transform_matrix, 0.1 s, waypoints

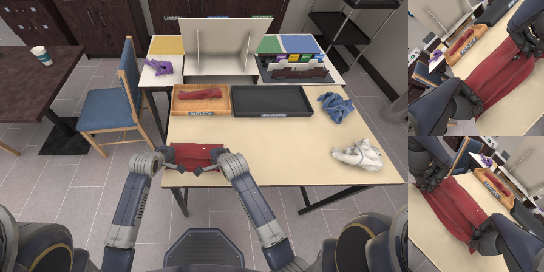R 411 -48 23, -4 -1 -100, 97 22 -4, 0, tips 15 40 125, 21 52 126, 4 49 126, -12 47 122, -27 49 109. L 420 138 21, -4 0 -100, -98 20 4, 0, tips 15 -39 126, 22 -51 126, 3 -47 126, -13 -47 122, -27 -49 110. Base. Head 0 56. Camera 104 0 706, 56 0 -83, 0 -100 0
right matrix: -0.223 0.974 -0.040 0.411 0.975 0.222 -0.012 -0.048 -0.002 -0.042 -0.999 0.023; gripper: 0.000; thumb: 0.015 0.040 0.125; index: 0.021 0.052 0.126; middle: 0.004 0.049 0.126; ring: -0.012 0.047 0.122; little: -0.027 0.049 0.109
left matrix: -0.197 -0.980 -0.038 0.420 -0.980 0.197 0.004 0.138 0.004 0.038 -0.999 0.021; gripper: 0.000; thumb: 0.015 -0.039 0.126; index: 0.022 -0.051 0.126; middle: 0.003 -0.047 0.126; ring: -0.013 -0.047 0.122; little: -0.027 -0.049 0.110
base: 0.000 0.000 0.000
head: 0.000 0.979

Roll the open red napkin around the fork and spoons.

right matrix: -0.220 0.975 -0.044 0.416 0.976 0.220 -0.013 -0.048 -0.003 -0.046 -0.999 0.038; thumb: 0.016 0.058 0.119; index: 0.020 0.040 0.122; middle: 0.004 0.046 0.124; ring: -0.012 0.048 0.122; little: -0.028 0.050 0.109
left matrix: -0.196 -0.980 -0.042 0.424 -0.981 0.196 0.006 0.136 0.002 0.043 -0.999 0.037; thumb: 0.017 -0.058 0.119; index: 0.021 -0.043 0.123; middle: 0.004 -0.044 0.124; little: -0.028 -0.050 0.109
head: -0.011 0.976
